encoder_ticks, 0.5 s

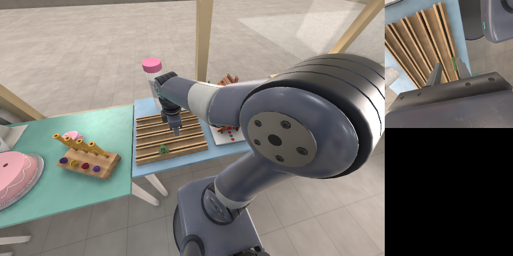R joints -23 7 102 0 71 113, 357 124 211, 0 -1 -100, -100 1 0, 38. Torso joints 517. Base. Head -14 53. Camera 12 136 668, 58 -15 -80, -24 -97 0
1787,2124,3210,2043,2857,3338,38,517,0,0,2048,1890,2651

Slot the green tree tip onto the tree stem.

1654,2234,3196,2052,2762,3463,38,517,0,0,2048,1890,2651
